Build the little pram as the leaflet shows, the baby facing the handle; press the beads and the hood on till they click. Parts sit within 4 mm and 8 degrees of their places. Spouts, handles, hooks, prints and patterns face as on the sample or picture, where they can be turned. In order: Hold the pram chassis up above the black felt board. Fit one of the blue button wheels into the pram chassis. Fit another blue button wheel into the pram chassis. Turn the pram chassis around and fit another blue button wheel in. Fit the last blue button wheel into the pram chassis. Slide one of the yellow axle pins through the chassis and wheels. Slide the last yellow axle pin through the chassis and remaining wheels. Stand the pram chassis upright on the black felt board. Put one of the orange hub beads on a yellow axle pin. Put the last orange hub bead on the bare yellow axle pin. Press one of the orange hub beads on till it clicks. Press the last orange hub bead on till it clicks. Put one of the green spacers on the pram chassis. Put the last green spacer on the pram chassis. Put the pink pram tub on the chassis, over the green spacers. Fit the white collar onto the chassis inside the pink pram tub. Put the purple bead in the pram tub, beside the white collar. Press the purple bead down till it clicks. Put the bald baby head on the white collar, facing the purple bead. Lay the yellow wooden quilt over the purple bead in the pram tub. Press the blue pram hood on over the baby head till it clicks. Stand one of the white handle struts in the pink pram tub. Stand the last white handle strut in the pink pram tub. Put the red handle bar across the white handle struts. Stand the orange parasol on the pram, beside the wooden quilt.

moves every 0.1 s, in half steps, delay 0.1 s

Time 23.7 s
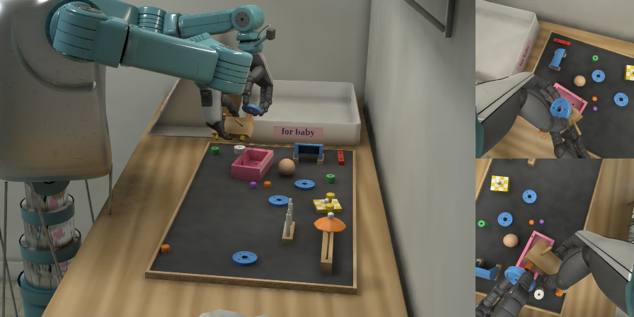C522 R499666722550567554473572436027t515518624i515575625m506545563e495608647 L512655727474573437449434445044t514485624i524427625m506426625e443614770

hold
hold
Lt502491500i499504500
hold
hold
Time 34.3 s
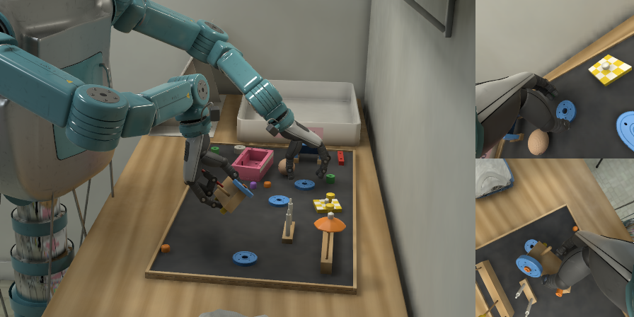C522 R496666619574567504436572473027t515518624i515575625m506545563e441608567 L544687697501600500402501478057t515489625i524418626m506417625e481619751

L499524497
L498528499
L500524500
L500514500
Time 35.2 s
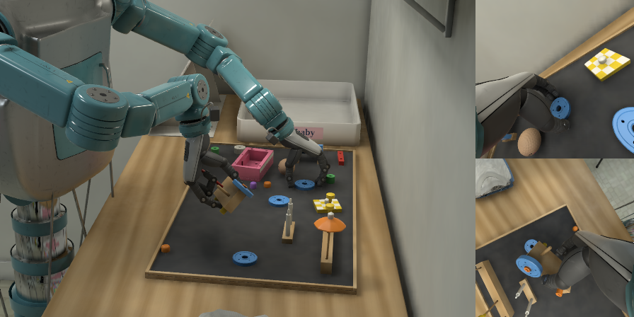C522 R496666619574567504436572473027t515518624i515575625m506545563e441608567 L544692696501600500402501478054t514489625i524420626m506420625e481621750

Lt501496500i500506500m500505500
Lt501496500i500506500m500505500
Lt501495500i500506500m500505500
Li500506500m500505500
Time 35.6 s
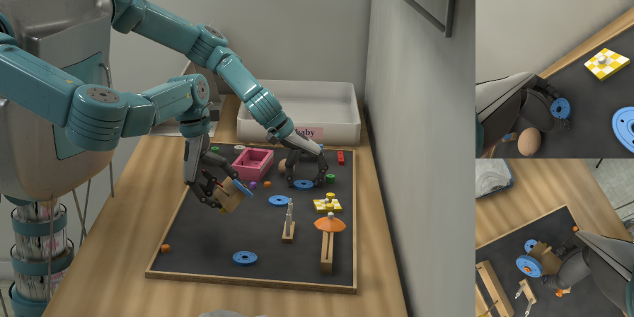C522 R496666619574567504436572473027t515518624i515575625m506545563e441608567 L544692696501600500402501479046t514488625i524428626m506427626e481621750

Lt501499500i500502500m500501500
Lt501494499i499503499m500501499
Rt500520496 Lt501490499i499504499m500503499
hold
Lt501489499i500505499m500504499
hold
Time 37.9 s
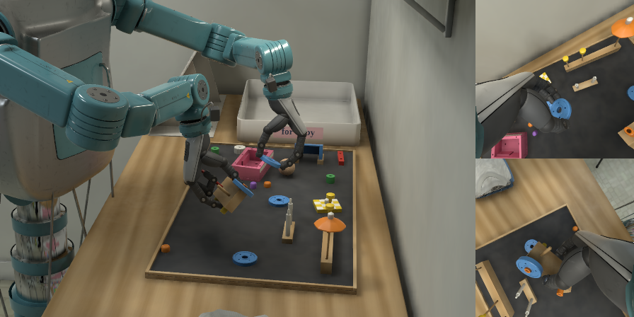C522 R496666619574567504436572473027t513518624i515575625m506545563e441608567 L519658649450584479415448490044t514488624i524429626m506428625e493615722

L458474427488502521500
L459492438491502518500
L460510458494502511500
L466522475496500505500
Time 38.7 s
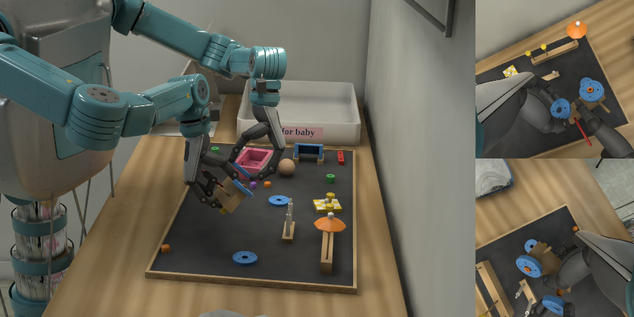C522 R496666619574567504436572473027t515518624i515575625m506545563e441608567 L505658632437573473425434496044t514488624i524429626m506428625e492619712

L500500500
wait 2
L500502500503502499500
L498504499
L495508496503502499500
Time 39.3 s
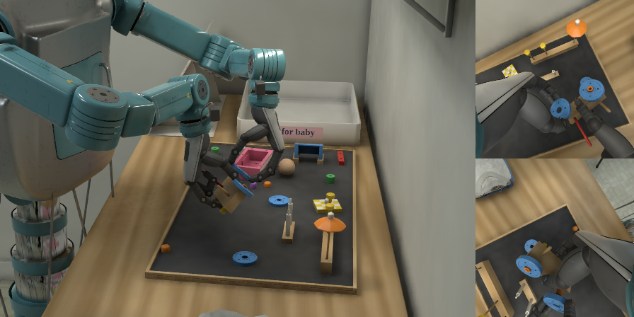C522 R496666619574567504436572473027t515518624i515575625m506545563e441608567 L505658632437573474425434496044t514488624i524429626m506428625e492619712

L491512495
L491512497
Rt501521496 L491510497
L491508497
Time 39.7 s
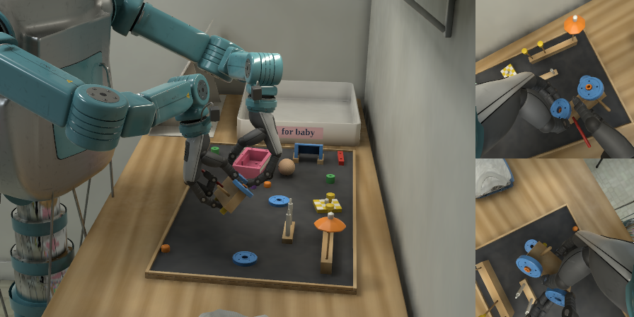C522 R496666619574567504436572473027t515518624i515575625m506545563e441608567 L504660631437574475425434496044t514488624i524429626m506428625e491620711

L492506497t500493499i500504499m500503499
L496504499t500498500i500501500m500501500
Lt500501500i500499500m500499500
Lt500501500i500498500
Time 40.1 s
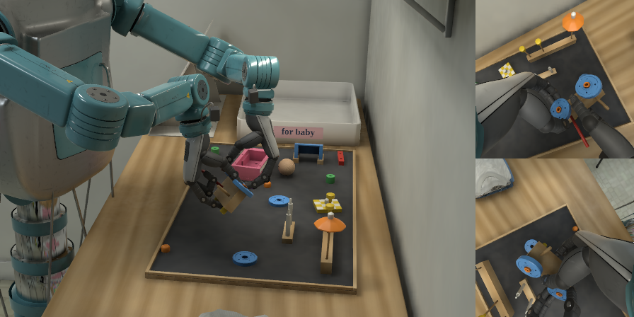C522 R496666619574567504436572473027t514518624i515575625m506545563e441608567 L503662631437574475425434496045t514488624i524429626m506428625e491621711

Lt500502500i500498500m500498500
Lt500502500i500498500m500497500
Lt500505500i500493500m500493500
Lt501502500i500490500m500492500
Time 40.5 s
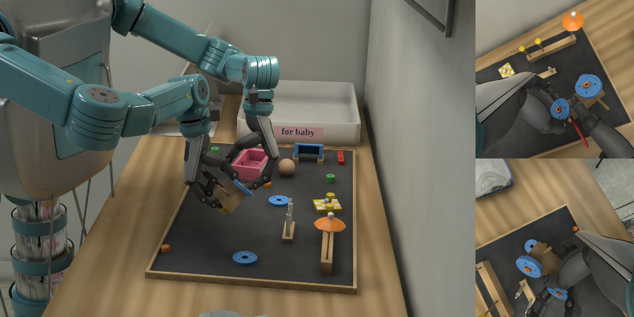C522 R496666619574567504436572473027t514518624i515575625m506545563e441608567 L503662631437574475425434496050t514491624i524426626m506425625e491621711

Lt501499500
Lt501497500i499496500
hold
hold
L509490503
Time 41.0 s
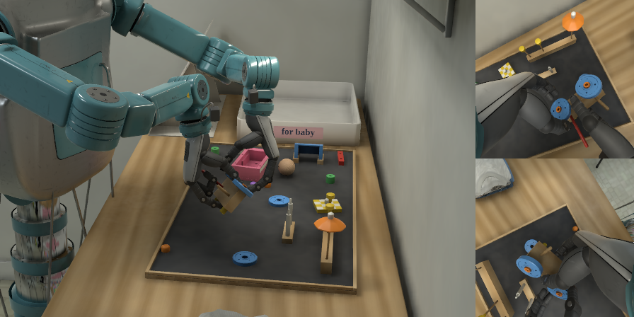C522 R496666619574567504436572473027t514518624i515575625m506545563e441608567 L503662631437574475425434496058t515490624i524417626m506417625e491621711

L518480504500502500500t500499500i500501500
L522476499496508492500
L522476491492516482500t500499500
L515486482489522477500
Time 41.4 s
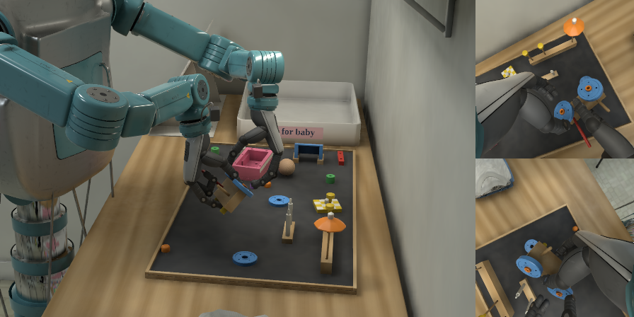C522 R496666619574567504436572473027t514518624i515575625m506545563e441608567 L506658631439576476422437500057t515489624i524418626m506417625e492618711

R499500497 L503498475490526475500
R493500489 L496506471490526475500
R484500473 L496508469490526475500e501500498
R473500452 L494508470492528476500
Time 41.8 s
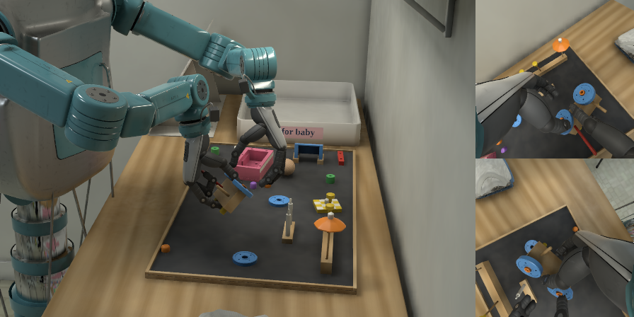C522 R495666617574567504436572473027t514518624i515575625m506545563e440608565 L508658626450584481414453520057t515489624i524418626m506417625e492618710

R464498436 L496508471492528476500
R457498425498500499500 L494508468492530476500
R456500420 L494510470494530476500
R456500422 L496510471496530477500
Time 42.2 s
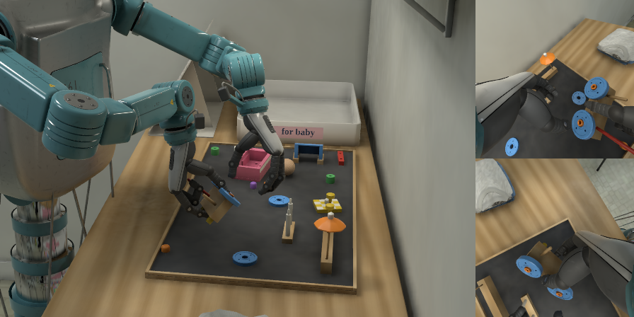C522 R487665603574567503436572473027t514518624i515575625m506545563e429607551 L507660619462591486414471542057t515489624i524418626m506417625e492619708

R459500430 L496512471496530477500
R468500446498502499500 L496514471497530478500
R479500465 L496518471499530478500
R492500482 L496520471499532478500
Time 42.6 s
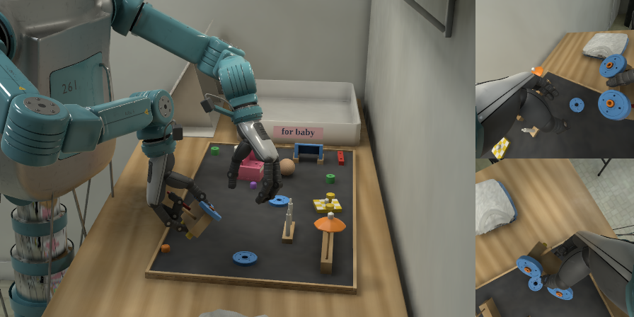C522 R479665589575567502436572473027t514518624i515575625m506545563e419605542 L506663613475597491422486561057t515489624i524418626m506417625e491619705

L494524470499532478500
R500500500 L496530471501532479500
L496536471503532480500
L495548473504530482500
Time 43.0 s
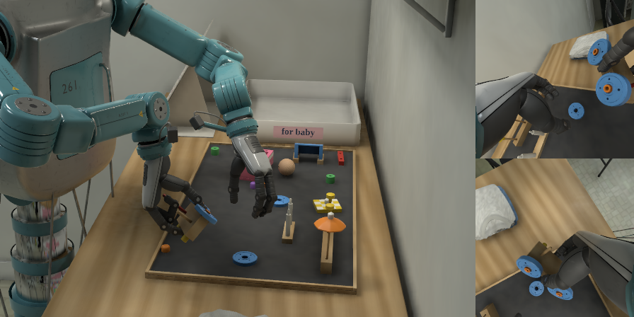C522 R479666588574567502436572473027t514518624i515575625m506545563e418605541 L506669607489599496438497578057t515489624i524418626m506417625e490620700

L494558475504528484500e488510474
L495562483502520488500e489514479
L497560490501510492500e486518484
L499548497501504496500e486518491
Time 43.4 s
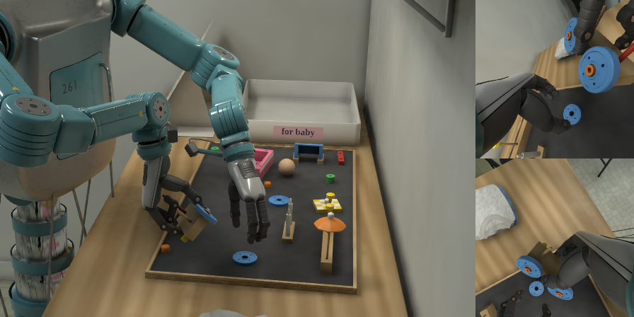C522 R479666588574567502436572473027t514518624i515575625m506545563e418605541 L505681602500600500453500588057t515489624i524418626m506417625e487623696

L500530500
L500514500
hold
hold
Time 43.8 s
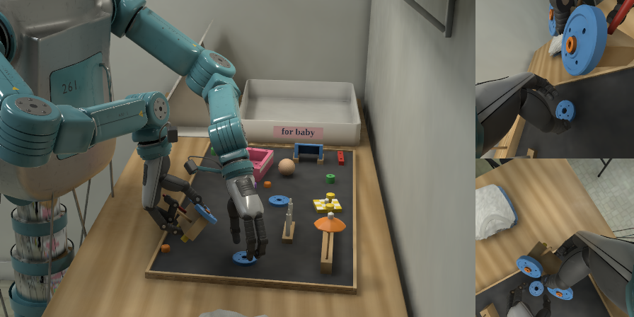C522 R479666588574567502436572473027t514518624i515575625m506545563e418605541 L505687602501600500454500589057t515489624i524418626m506417625e486625695

hold
hold
L500512500497500501500
L500524500
L499526502
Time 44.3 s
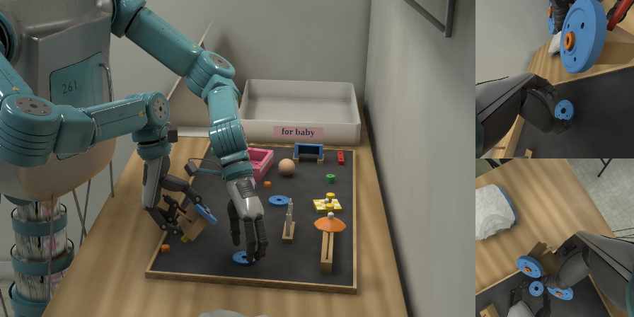C522 R479666588574567502436572473027t514518624i515575625m506545563e418605541 L505689602500600499453501589057t515489624i524418626m506417625e485626695

L499522502
L500514500
hold
hold
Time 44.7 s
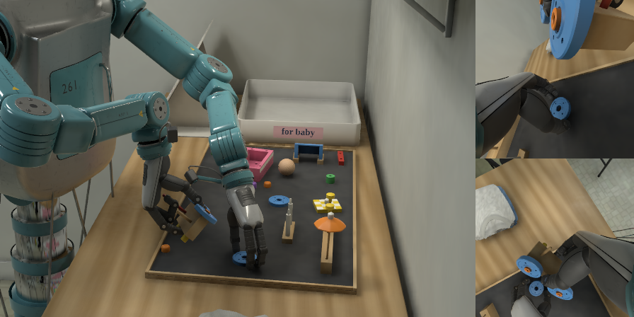C522 R479666588574567502436572473027t514518624i515575625m506545563e418605541 L505692602500600499454501589057t515490624i524418626m506418625e484628694

Lt500497500i500502500m500503500
Lt500494500i500504500m500505500
Li500505500
Li500505500m500505500
Li500506500m500505500
Lt500495500i500506500m500505500
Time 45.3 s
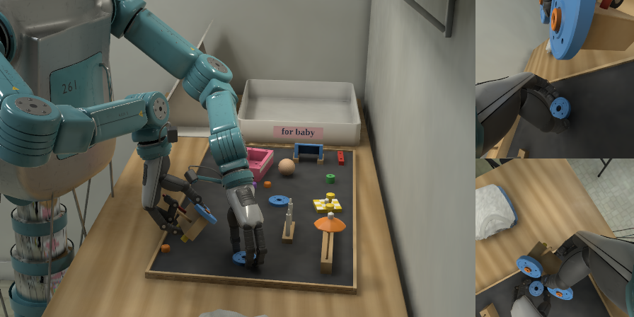C522 R479666588574567502436572473027t514518624i515575625m506545563e418605541 L505692602500600499454501589050t515488624i524423626m506422625e484628694

Li500506500m500505500
Lt500499500i500506500m500501500
Lt501495500i500502499m500501499
Lt501491499i500503499m500503499
Lt501490499
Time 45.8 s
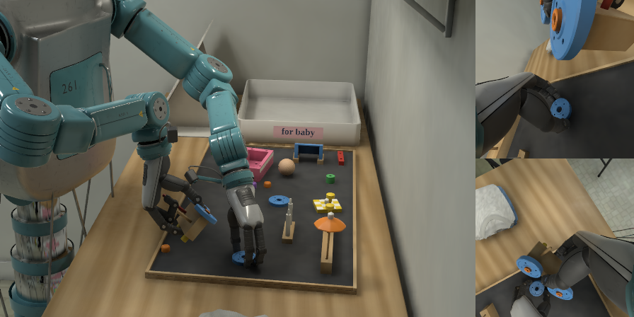C522 R479666588574567502436572473027t514518624i515575625m506545563e418605541 L505692602500600499454501589046t515488624i524428626m506426625e484628694

Lt501490499i500504499m500504499
Li499505499
hold
hold
R502500505501506503500 L502490501
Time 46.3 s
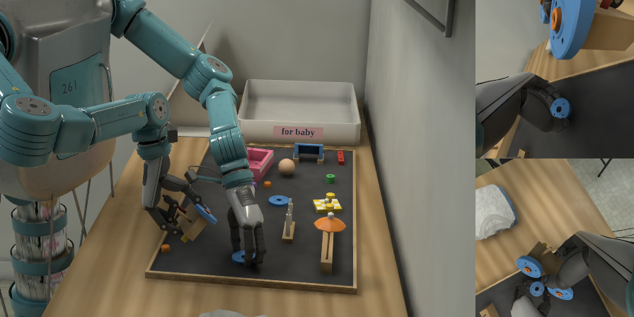C522 R479666588574567502436572473027t514518624i515575625m506545563e418605541 L505692602500600499454501589045t515487624i524428625m506427625e484627694

R503498510501512504500 L501476503
R507498517502522507500 L502454513498502499500
R508498524501532509500 L502440530500504500500
R509498529501536509500 L505446562500508500500
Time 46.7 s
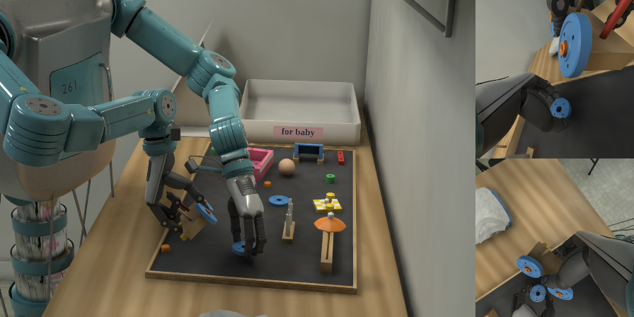C522 R480665591571570491429569484027t514518624i515575625m506545563e424606546 L506684605500600499455501589044t515487624i524428625m506427625e487625699

R509498529499536508500 L507460587500510500500e528474593
R509498527501536509500 L506472602502512501500e521472601
R509498527502538507500 L504472601502512501500e512472602
R510498525504538508500 L504472601501512503500e504470599
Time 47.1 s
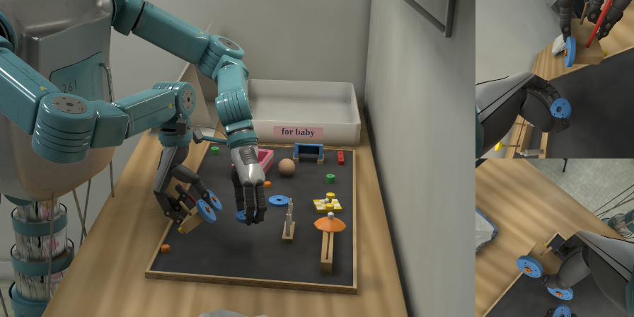C522 R482665596561575473424564505027t514518624i515575625m506545563e432608555 L507676625501600499462501593044t515487624i524428625m506427625e491619720

R510498525504536508500 L506474602501512503500e498466599
R512498526504536506500 L508472603500512500500
R512500526504536506500 L506472602502512501500
R511500523504536506500 L506472600501512503500
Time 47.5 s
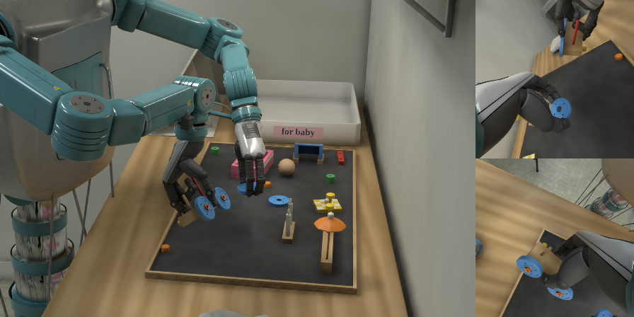C522 R484665601548579461425560528027t514518624i515575625m506545563e437610562 L508670647501600499471501596044t515487624i524428625m506427625e490612742

R511500523504536506500 L506474594501512503500
R513500524507536505500 L505480574500510500500
R513500524507536505500 L503488550500506500500
R511500521507536505500 L502494524
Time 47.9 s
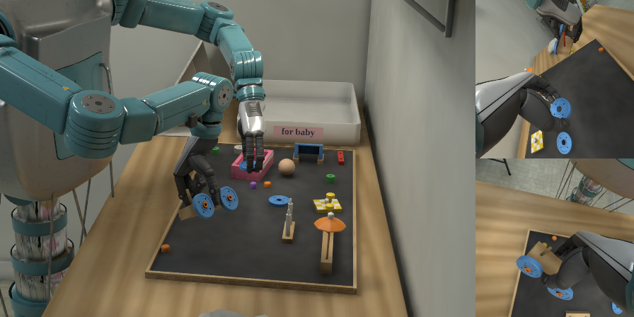C522 R485665605534582454432556548027t514518624i515575625m506545563e440612567 L509666663500600499477501597044t515487624i524428625m506427625e485606754

R511500521508536503500
R511502521506536502500 L500500500502500501500
R512502519506536502500
R512502519508536501500
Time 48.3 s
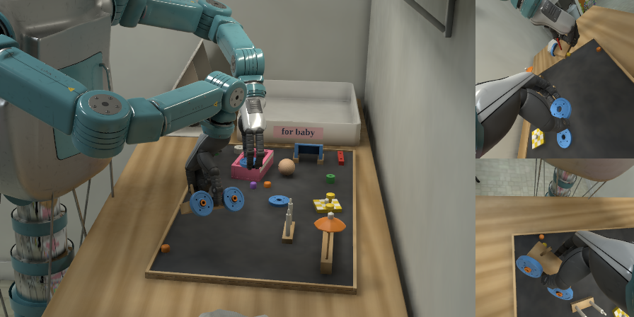C522 R487666610519585450446551567027t514518624i515575625m506545563e442613572 L509665664500600500478500597044t515487624i524428625m506427625e484605756

R512502519510538502500
R512502519508538501500
R512502519506536500500
R510504519506536500500
